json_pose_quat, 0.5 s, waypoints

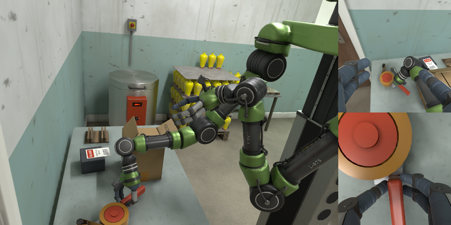R 662 -105 40, 19 6 -98, 60 -80 6, 15, tips 0 -16 144, 12 17 146, -12 17 146. L 511 -40 476, 84 -18 -51, -22 -98 -2, 80, tips 0 49 145, 12 -48 146, -12 -49 146. Base. Camera 740 612 785, -27 -87 -41, -96 25 11
{"right": {"position": [0.662, -0.105, 0.040], "rotation": [0.000, 0.943, 0.316, 0.099], "gripper": 0.015, "thumb": [0.000, -0.016, 0.144], "index": [0.012, 0.017, 0.146], "middle": [-0.012, 0.017, 0.146]}, "left": {"position": [0.511, -0.040, 0.476], "rotation": [0.045, 0.862, -0.100, 0.495], "gripper": 0.080, "thumb": [0.000, 0.049, 0.145], "index": [0.012, -0.048, 0.146], "middle": [-0.012, -0.049, 0.146]}, "base": [0.000, 0.000, 0.000]}

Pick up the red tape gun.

{"right": {"position": [0.649, -0.064, 0.090], "rotation": [0.306, 0.889, 0.330, 0.085], "gripper": 0.001, "thumb": [0.000, 0.013, 0.128], "index": [0.012, -0.008, 0.135], "middle": [-0.012, -0.007, 0.135]}, "left": {"position": [0.511, -0.039, 0.476], "index": [0.012, -0.048, 0.147]}}
